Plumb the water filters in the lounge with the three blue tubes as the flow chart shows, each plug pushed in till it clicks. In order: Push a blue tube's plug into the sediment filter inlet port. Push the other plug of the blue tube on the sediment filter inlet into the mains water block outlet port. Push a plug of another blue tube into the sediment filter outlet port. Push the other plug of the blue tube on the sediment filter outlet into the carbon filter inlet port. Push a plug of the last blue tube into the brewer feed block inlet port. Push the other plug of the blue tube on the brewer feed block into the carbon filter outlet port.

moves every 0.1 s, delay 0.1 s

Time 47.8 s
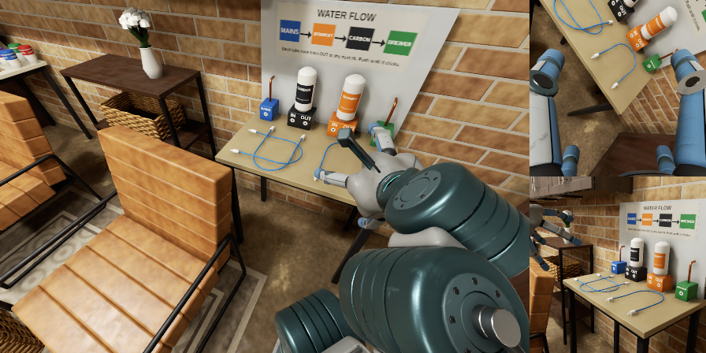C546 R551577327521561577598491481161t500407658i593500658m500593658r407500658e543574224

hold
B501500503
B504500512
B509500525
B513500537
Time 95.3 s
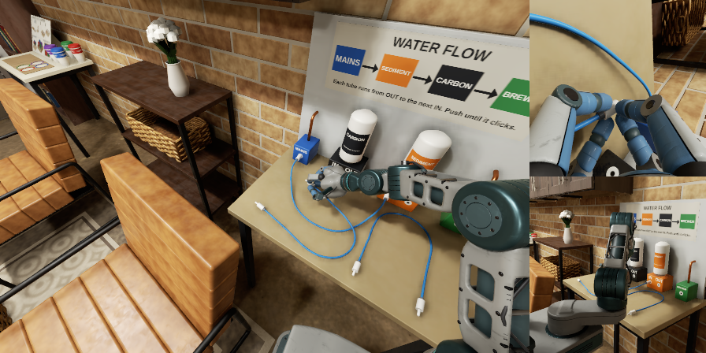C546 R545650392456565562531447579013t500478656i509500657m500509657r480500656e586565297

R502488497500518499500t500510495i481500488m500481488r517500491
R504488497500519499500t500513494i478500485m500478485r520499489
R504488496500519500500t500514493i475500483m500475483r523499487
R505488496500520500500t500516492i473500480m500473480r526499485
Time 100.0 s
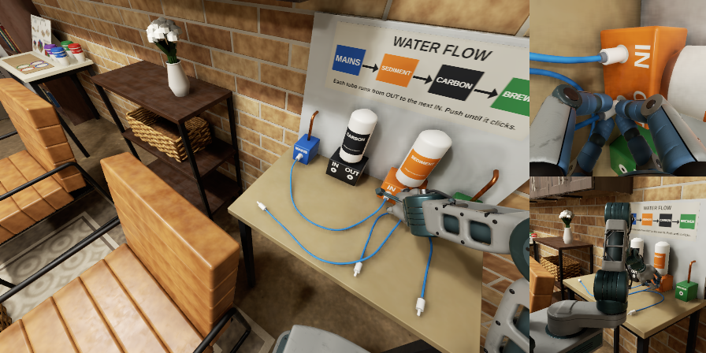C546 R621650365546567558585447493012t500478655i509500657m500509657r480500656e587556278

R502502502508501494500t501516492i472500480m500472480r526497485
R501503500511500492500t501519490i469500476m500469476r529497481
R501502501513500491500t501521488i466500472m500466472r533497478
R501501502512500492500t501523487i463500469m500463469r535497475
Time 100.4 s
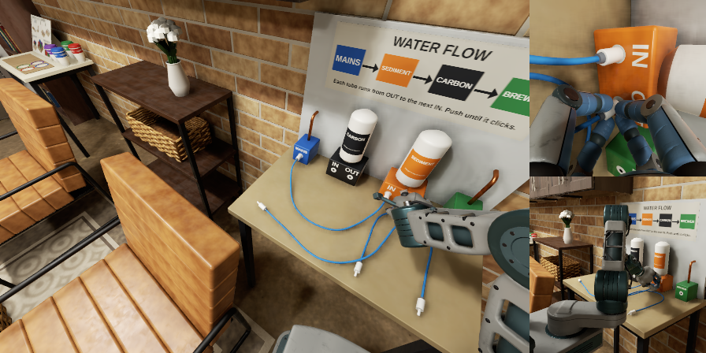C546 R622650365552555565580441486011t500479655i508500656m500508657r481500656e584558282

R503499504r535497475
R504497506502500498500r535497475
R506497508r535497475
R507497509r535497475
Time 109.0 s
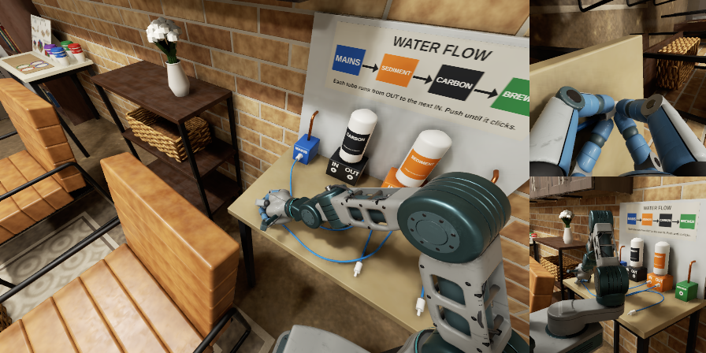C546 R499658371447564556520446582007t500481656i510500658m500506657r479500656e563563295

R500498500t500512494i477500485m500477485r521500489
R500495500t500513494i475500484m500476484r523500488
R501489500500501500500t500512494i477500485m500477485r522500489
R503483501500502500500
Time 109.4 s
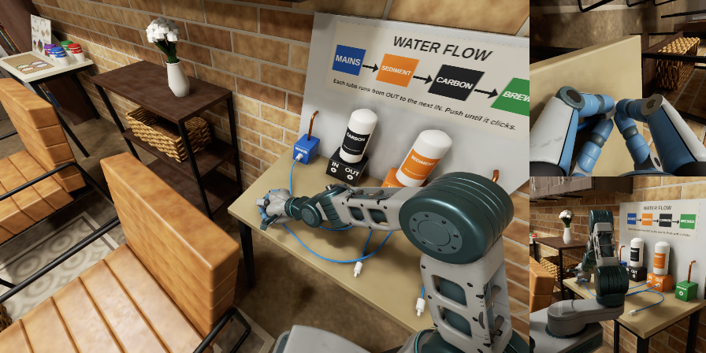C546 R499657371448564556521446582007t500481656i510500658m500507657r479500657e563563295

R507479502500505500500r522500488
R513478505500510500500
R519479507500514499500
R523480508500518499500t500513493i475500483m500476483r523501487
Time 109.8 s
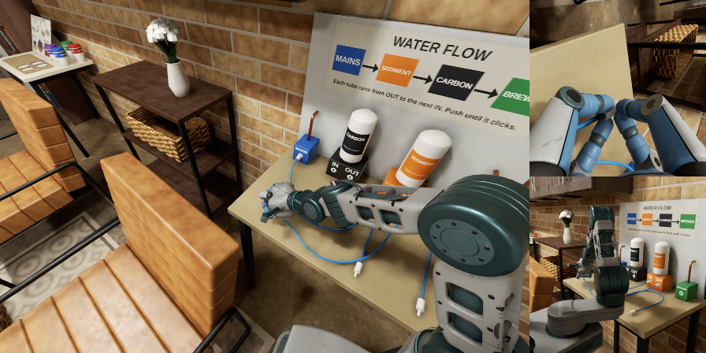C546 R503648373453564561529446579007t500480656i511500658m500507657r479500657e565559290

R525481510500520500500t500515492i472500481m500473481r526501485
R526482511500520500500t500517491i470500478m500470478r529501482
R527485511500520500500t500518491i468500477m500469477r531501481
R527487511500520500500t500518490m500469476r530501481
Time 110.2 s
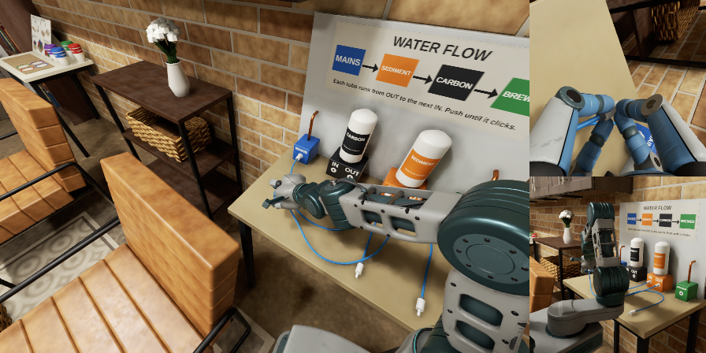C546 R514641377471565571549446569007t500481656i510500658m500506657r479500656e567556284

R527489511500520499500r530501481e496502497
R527491513500520499500
R528494513500521500500
R528497514500521500500
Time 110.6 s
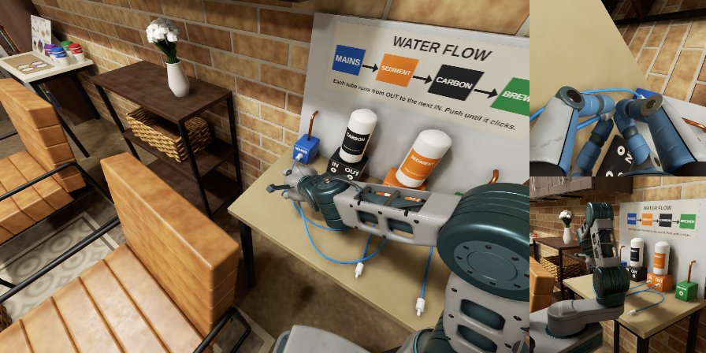C546 R526636382492565576566446553006t500481656i510500658m500506657r479500656e565556283

R529500514500520499500
R529502515500520499500
R529505515500520500500
R529507515500520500500
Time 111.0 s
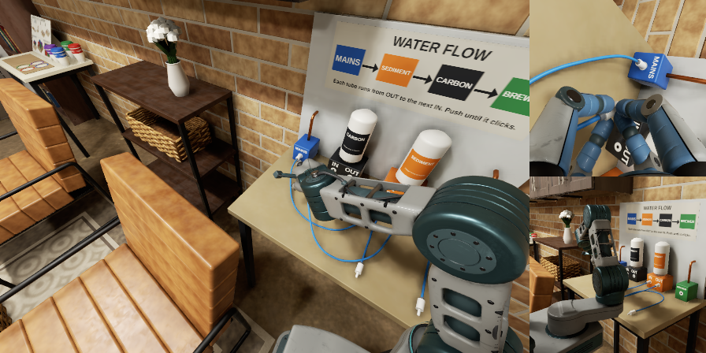C546 R539636388514565574578446532006t500481656i510500658m500506657r479500656e561558288

R530509516500520500500
R530511517500520499500t500515492i471500479m500472479r528501483
R528513517500519499500t500517491i468500477m500469477r530501481
R526514516500516500500r530501481
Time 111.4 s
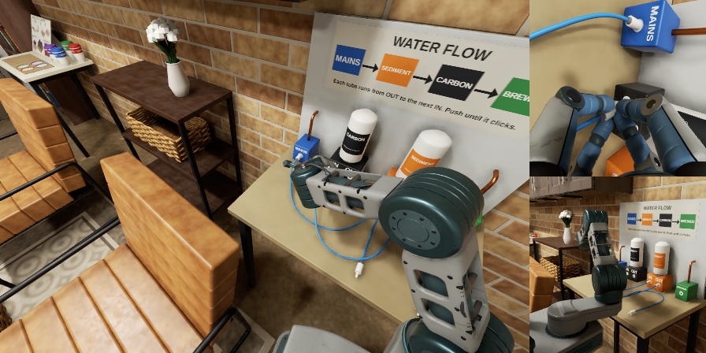C546 R552640394535566567584446509006t500481656i510500658m500506657r479500656e556563297

R522515515500512500500r530501481
R517517514500507500500t500512494i475500483m500476483r523501486
R511516511500503500500r523502487
R507512508501501500500t500511495i477500485m500478485r522502488
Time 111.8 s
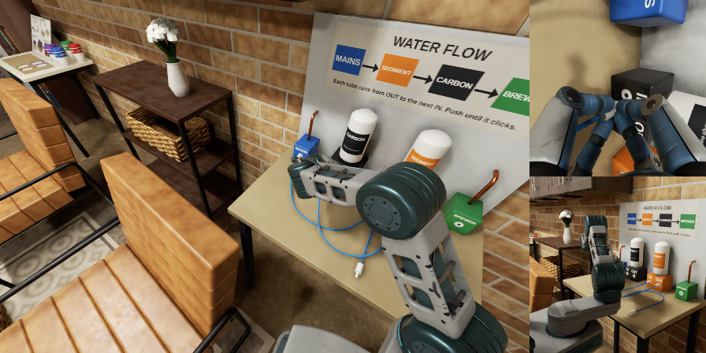C546 R561647400545566561584447496007t500481656i510500658m500506657r479500656e552568306

R503506504r522502488
R501503501r522502488
Rr522502488
Rr522502488
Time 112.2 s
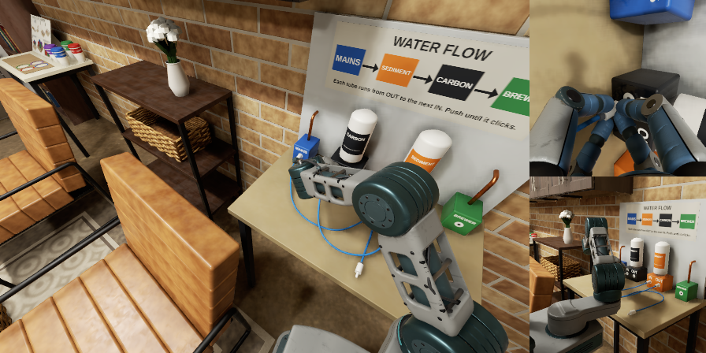C546 R562650402545565561584447495007t500480656i511500658m500506657r479500656e552571309

Rr522502488
Rt500514493i473500482m500474482r526502485
R501500501499501500500t500516492i471500479m500472479r528502483
R501499502499502500500i470500479r529502483
R502499504r529502482
R503500505500501501500m500472479r529502482
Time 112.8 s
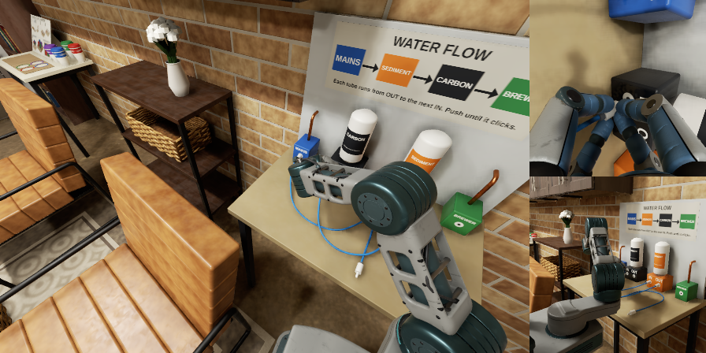C546 R562650402546566560584446494007t500481656i510500658m500506657r479500656e552571309

R504500505r529502482
R504500505r529502482
R503500504r529502482
R503500504r529502482
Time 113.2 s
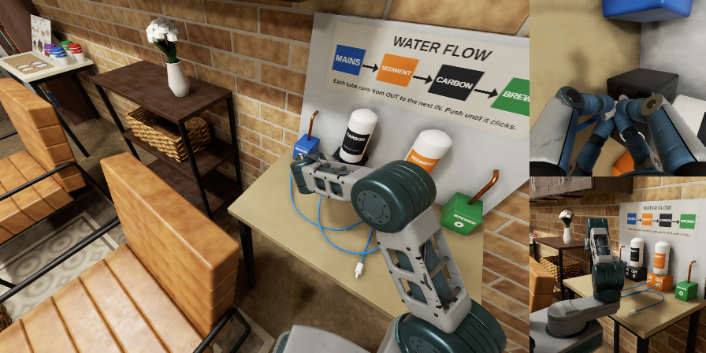C546 R564650404546566559585447494007t500481656i510500658m500506657r479500656e552571311

R503500504r529502482
R503499504500500499500r529502482
R503500504502500498500t500517491i469500477m500470477r531502480
R503501503505500497500t500520489i465500473m500467473r534502477
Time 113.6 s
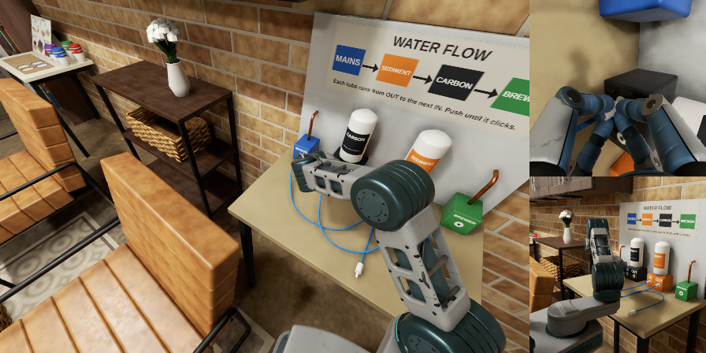C546 R565650406546566559584447494007t500481656i510500658m500506657r479500656e553572312

R503502502509500494500t500522487i462500469m500464469r537502473
R501503501511500492500t500523486i461500467m500462467r539502471
R501502500512500492500r538502472
R502501501511500493500r538502472
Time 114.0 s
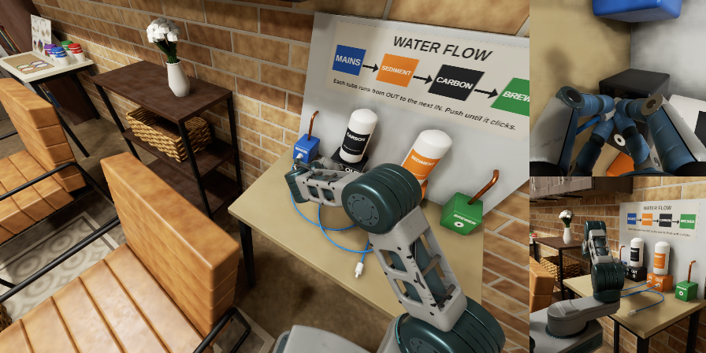C546 R565650406551554567580441487005t500481656i510500657m500505657r480500656e550575312

R504499503t499522487r538502472
R505498505r538502472
R507497506r538502472
R508497507r538502472
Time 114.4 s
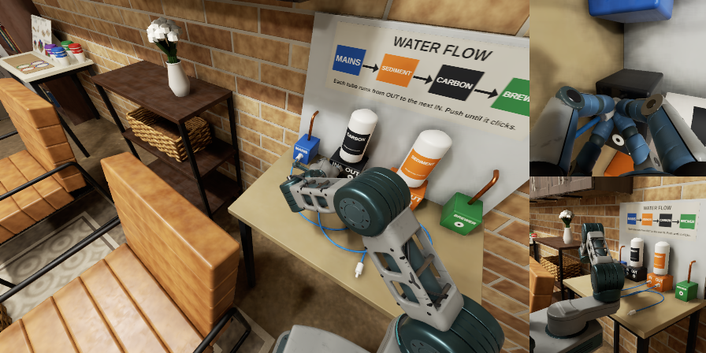C546 R565650406553548570577438484005t500481655i510500658m500505656r480500656e547577313

R509497508r538502472
R510497508501501499500t500524485r537500474
R510497508
R508498506
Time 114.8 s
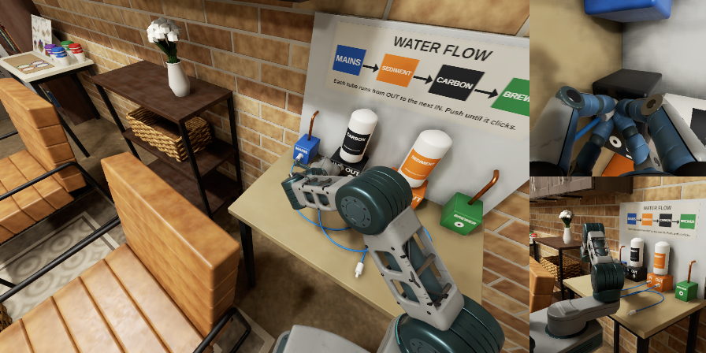C546 R566650407553549569577438484005t500481655i510500657m500505656r480500656e547577313

hold
R508498506
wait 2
R505498503
R502498501
R500498499
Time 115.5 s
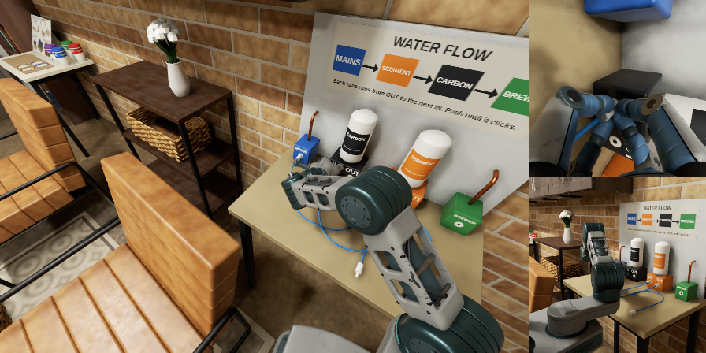C546 R566650407553549569577438484005t500481655i510500657m500505656r480500656e547577313

R498498498
R499498498
R499498498
R499498498
R498498498
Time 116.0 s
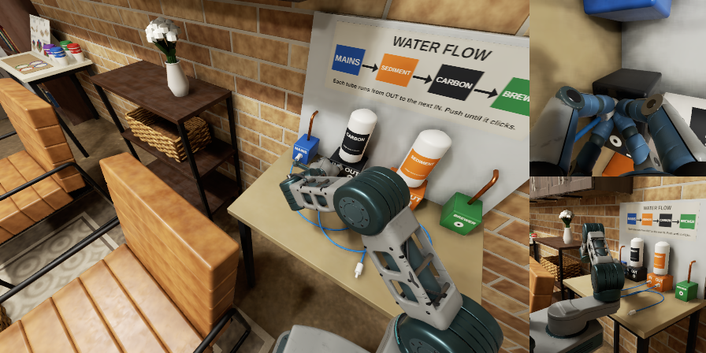C546 R566650407554548570577438483005t500481655i510500657m500505656r479500656e546577313

hold
R499498499t500512494i478500486m500479486r521500489
Rt500499500i499500500m500501500r501500500
R501498500t500498500i502500500m500502500r498500500
Rt500496499i503500499m500504499r497500499
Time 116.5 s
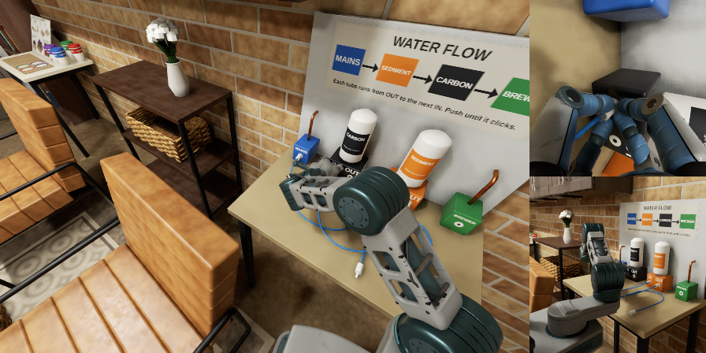C546 R566649407554547570576438483009t500480656i512500658m500507657r477500657e546577313

R500500500t500490500i515500499m500514499r490500499
R499500498t500486501i518500500m500521500r487500500
R496498495t500488502i517500501e500501495
R494496492t500498502i514500501m500512501r498500501
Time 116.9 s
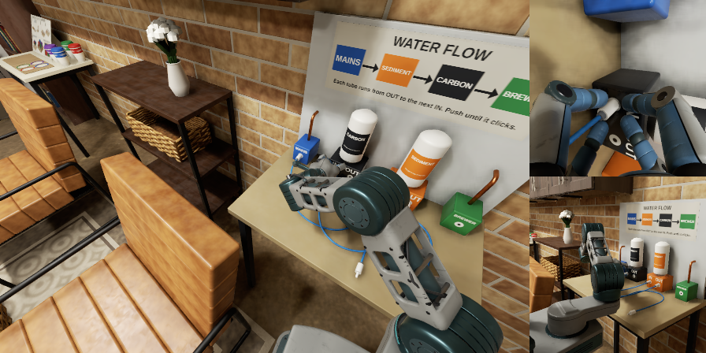C546 R565649406554547570576438483035t500468656i524500657m500522657r467500657e546577313

R493494489499498501500t500503501r504500500
R492490487498494501500i501500500r505500500
R491483485497490502500i498500500
R491477484496486502500t500501500m500501500
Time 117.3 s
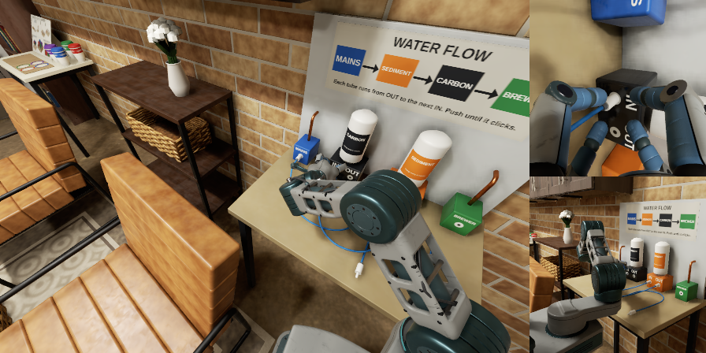C546 R562646402549549572578438488042t500469658i533500658m500530658r469500657e548575308

R492476484495483502500
R494479483494482502500
R497486482494481502500
R500492481494480502500
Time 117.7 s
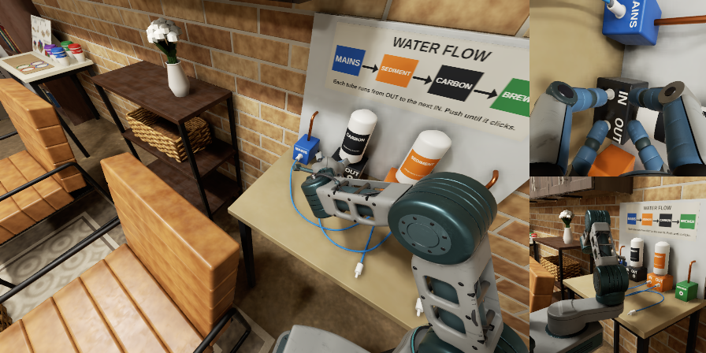C546 R558637395530555578579440511042t500469658i531500658m500530658r469500657e559563295

R503496481494480502500
R503498481494481502500
R503499481494480501500
R504499481495480500500
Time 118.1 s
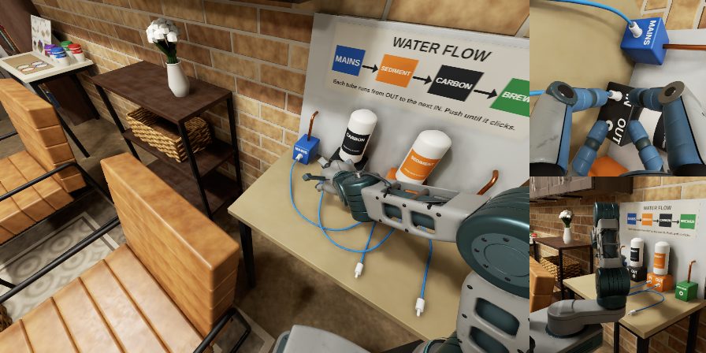C546 R558636387507562578574444537042t500470658i531500658m500530658r469500657e573556283

R504499481495480500500
R503500482495480500500
R504499482495480500500
R504499482495480500500
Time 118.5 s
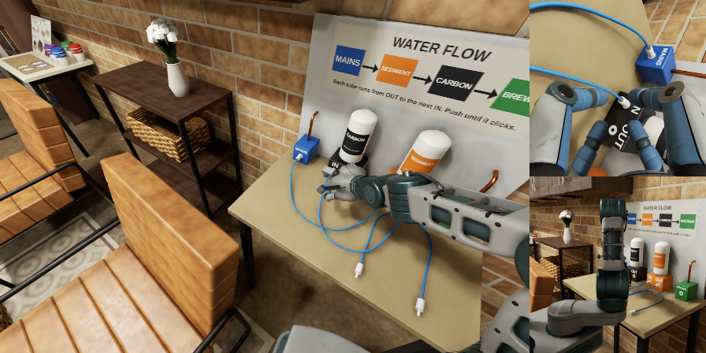C546 R559636379487566573560446560042t500470658i531500658m500530658r469500657e582553274

R504499482495480500500
R504500483496479499500
R504500483497479499500
R504500483497480499500
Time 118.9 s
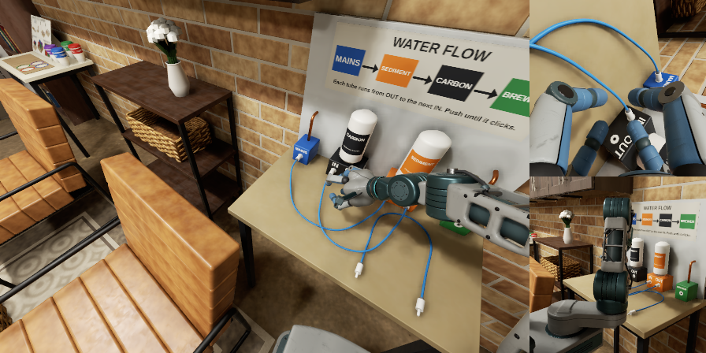C546 R560636371468571563539449577042t500470658i531500658m500530658r469500657e589553269

R504501484496480498500
R505501484497480498500
R505501484497480498500
R505502484498480498500
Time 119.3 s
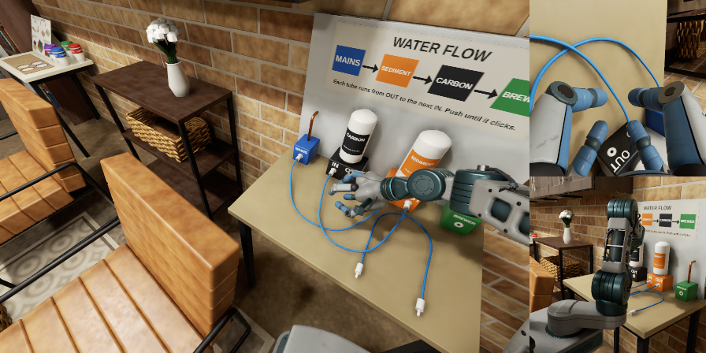C546 R561636364454574549515452586042t500470658i531500658m500530658r469500657e593554270

R505502485498479499500
R505502485498479499500
R505502485498480499500
R504503485499480498500
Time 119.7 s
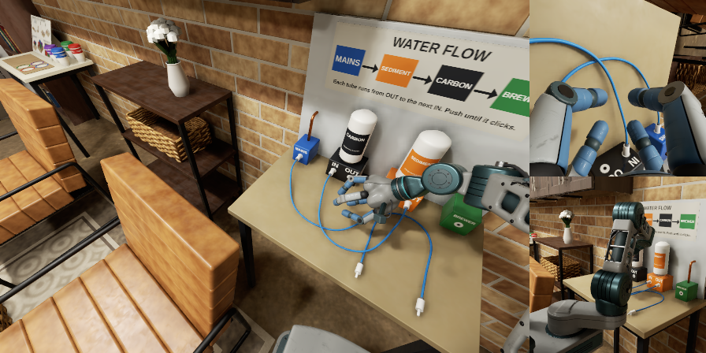C546 R562637357444577532488454588042t500470658i531500658m500530658r469500657e597556274

R505503486499480499500
R505503486499480499500
R505504486499480499500e509513516
R504504486500480499500
